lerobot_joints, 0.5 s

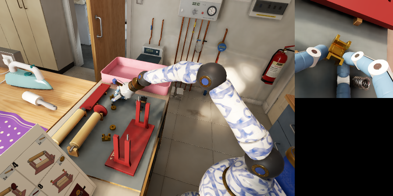R joints 43 44 -2 78 35 18 47, 599 -484 31, 58 -37 -72, -53 -85 1, 15, tips 0 -33 147, 7 3 147, -6 3 148. Torso joints 457. Base. Camera 517 308 621, -9 -80 -60, -100 6 8
{"j1.pos": 43.5, "j2.pos": 44.1, "j3.pos": -2.3, "j4.pos": 78.0, "j5.pos": 35.0, "j6.pos": 17.9, "j7.pos": 47.4, "grip.pos": 10, "thumb_x.pos": 0.0, "thumb_y.pos": -32.5, "thumb_z.pos": 146.6, "index_x.pos": 6.6, "index_y.pos": 2.8, "index_z.pos": 147.3, "middle_x.pos": -5.7, "middle_y.pos": 2.5, "middle_z.pos": 147.7, "t1.pos": 456.6, "forward.pos": 0.0, "left.pos": 0.0, "turn_left.pos": 0.0}

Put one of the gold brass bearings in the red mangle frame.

{"j1.pos": 41.3, "j2.pos": 40.5, "j3.pos": -5.0, "j4.pos": 78.8, "j5.pos": 33.9, "j6.pos": 20.8, "j7.pos": 49.8, "grip.pos": 17, "thumb_x.pos": 0.0, "thumb_y.pos": -12.9, "thumb_z.pos": 138.7, "index_x.pos": -18.8, "index_y.pos": -10.9, "index_z.pos": 127.3, "middle_x.pos": 20.9, "middle_y.pos": -12.2, "middle_z.pos": 126.8, "t1.pos": 456.7, "forward.pos": -0.1, "left.pos": 0.2, "turn_left.pos": 0.0}
